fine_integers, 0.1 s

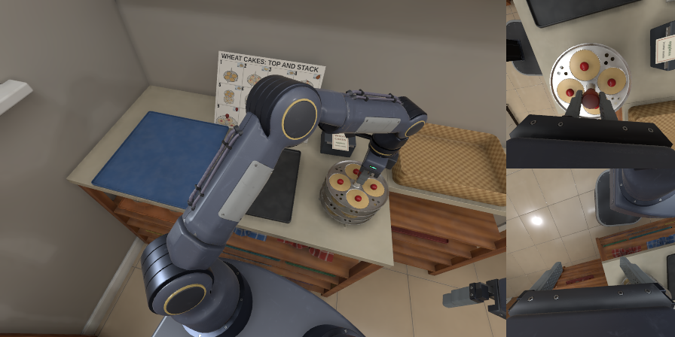R 243 -315 266, 0 0 -100, 0 100 0, 110. L 526 -80 174, 0 0 -100, 100 -7 0, 30. Base. Head 27 54. Camera 37 32 739, 52 27 -81, 45 -89 0
24320,-31542,26580,2,-31396,-28,11000,52575,-8038,17355,22978,21382,-40,3014,0,0,0,4713,9423

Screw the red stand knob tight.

24317,-31537,26581,1,-31405,-10,11000,52537,-7985,17186,27869,14447,7,2240,2,1,1,4708,9423
